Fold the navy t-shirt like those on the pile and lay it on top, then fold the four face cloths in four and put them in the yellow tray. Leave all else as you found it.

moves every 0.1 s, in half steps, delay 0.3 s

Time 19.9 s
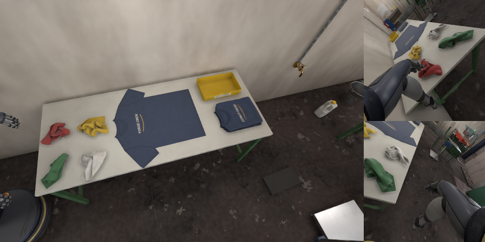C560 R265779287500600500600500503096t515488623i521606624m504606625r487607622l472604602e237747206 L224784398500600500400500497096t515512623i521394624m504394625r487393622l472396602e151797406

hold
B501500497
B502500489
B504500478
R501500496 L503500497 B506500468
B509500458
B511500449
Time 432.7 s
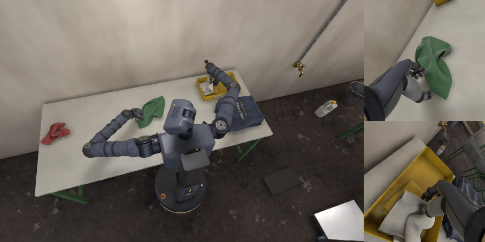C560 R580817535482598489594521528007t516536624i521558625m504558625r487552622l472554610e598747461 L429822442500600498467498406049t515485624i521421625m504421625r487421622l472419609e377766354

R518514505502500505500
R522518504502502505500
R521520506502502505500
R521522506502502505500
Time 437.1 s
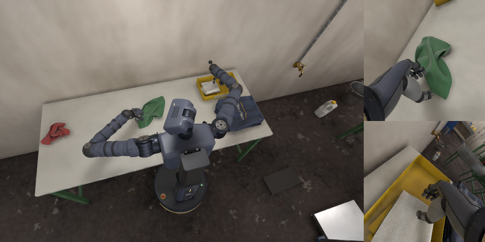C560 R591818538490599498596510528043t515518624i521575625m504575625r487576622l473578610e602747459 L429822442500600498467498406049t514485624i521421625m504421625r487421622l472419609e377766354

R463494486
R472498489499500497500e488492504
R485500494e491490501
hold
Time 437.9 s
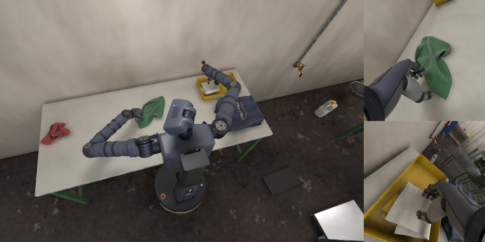C560 R579814534495600499596505528043t515518624i521575625m504575625r487576622l473578610e598744461 L429822442500600498467498406049t515485624i521421625m504421625r487421622l472419609e377766354

R496512499501500498500t500497500i500504500m500504500r500504500l500504500
R497520497501500496500
R495526496502500494500t500496500i500504500m500504500r500504500l500504500
R494530498502500494500t500495500i500504500m500504500r500504500l500504500
R493532497502500494500
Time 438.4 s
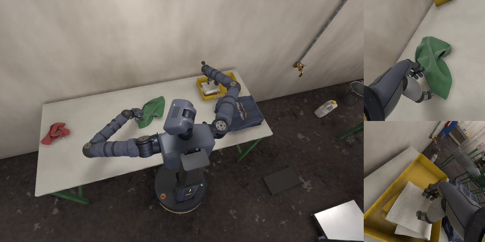C560 R579816534496600499596504528046t515517624i521577625m504577625r487577622l473580610e598745461 L429822442500600498467498406049t514485624i521421625m504421625r487421622l472419609e377766354

R494532498502500494500t500495500i500505500m500504500r500505500l500504500
R494528498502500494500i500503500
R495522496t500496500i500504500m500504500r500504500l500503499
R497514497501500498500
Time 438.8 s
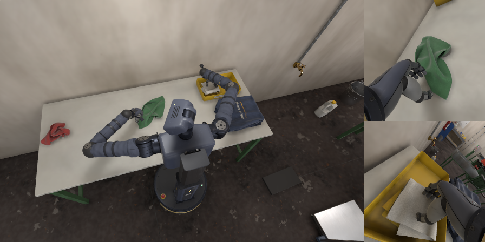C560 R578822533500600500596500528056t515512624i521582625m504582625r487582622l472585610e595748462 L429822442500600498467498406049t514485624i521421625m504421625r487421622l472419609e377766354

R498508499501500498500
hold
Rt501499501
hold
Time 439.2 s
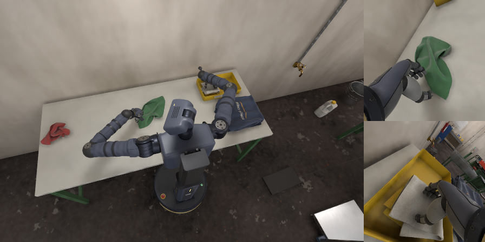C560 R577827533503600501596497528063t515508624i521586625m504586625r487587622l473587610e594750463 L429822442500600498467498406049t514485624i521421625m504421625r487421622l472419609e377766354

Rt501499501
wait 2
Rt500498499i500499500r500498500l499502499
Rt500503500i500497500m500498500r500494500l499497499
Rt500508500i500494500m500497500
Rm500497500r500495500l500497499
R500502500t500505500m500497500r500496500l500498499
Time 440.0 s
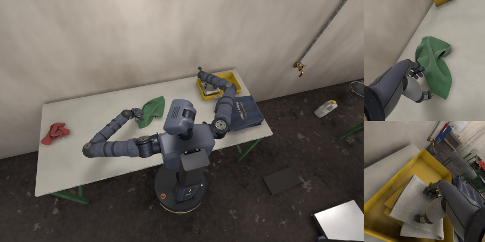C560 R577827533503600501596496528064t515507625i521586625m504586625r487586622l473585610e593751463 L429822442500600498467498406049t514485624i521421625m504421625r487421622l472419609e377766354

Ri500497500m500497500r500495500l500496500
Rm500497500
Rr500496500l500497500
Rm500497500l500498500
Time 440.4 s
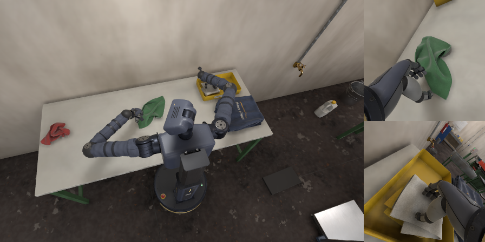C560 R577827533503600501596496528055t515513625i521581625m504583625r487580622l473581609e593751463 L429822442500600498467498406049t515485624i521421625m504421625r487421622l472419609e377766354

Rt500501500r500498500l500498500
Rr500498500
Ri500499500
R504502500l500499500
R510502502
R518500505i500499500
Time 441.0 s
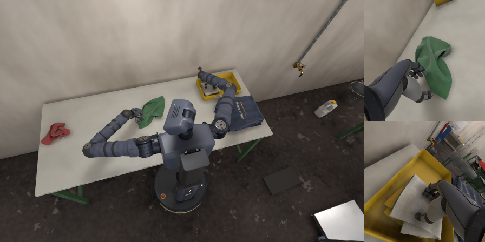C560 R577827533503600501596496528053t515512625i521580625m504580625r487575622l472577609e593751463 L429822442500600498467498406049t514485624i521421625m504421625r487421622l472419609e377766354

R525500507r500499500
R532502510l500499500
R536502512
R539502510
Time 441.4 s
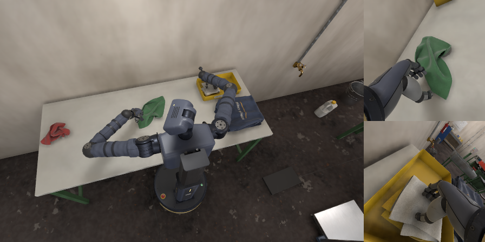C560 R579827533503600501596496528052t515512625i521578625m504579625r487574622l472576609e594751462 L429822442500600498467498406049t514485624i521421625m504421625r487421622l472419609e377766354

R537502510
R531502509
R521500506
R516500504
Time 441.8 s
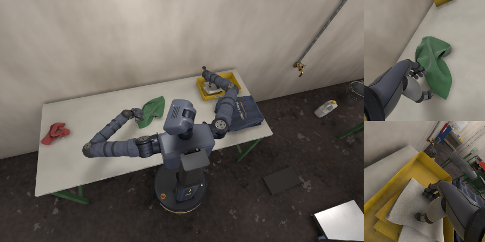C560 R587828536503600501596497528052t515512625i521578625m504579625r487573622l472575609e597751461 L429822442500600498467498406049t515485624i521421625m504421625r487421622l472419609e377766354

Rm500499500
hold
hold
R498502499
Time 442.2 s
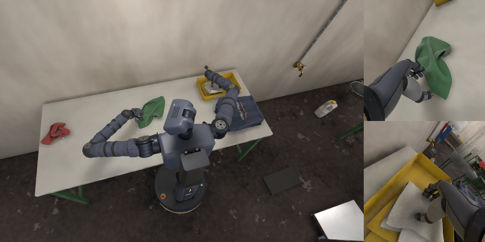C560 R591827537503600501596497528052t515512625i521578625m504579625r487573622l472575609e598752461 L429822442500600498467498406049t514485624i521421625m504421625r487421622l472419609e377766354

R493502497
R484502496498500499500
R476502495t500501499i500499500r500499500l500499500
R469502492t500501500i500498500m500499500
R463502490r500498500l500498500
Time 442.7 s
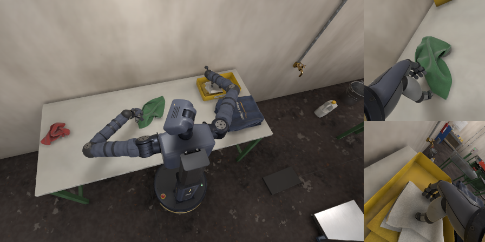C560 R591828537503600501596497528051t515513625i521578625m504578625r487573622l472575609e598752461 L429822442500600498467498406049t514485624i521421625m504421625r487421622l472419609e377766354

R463502490
R468502490t500499500i500498500m500498500r500498500
R471502491t500499500r500498500l500499500
R476504495m500498500
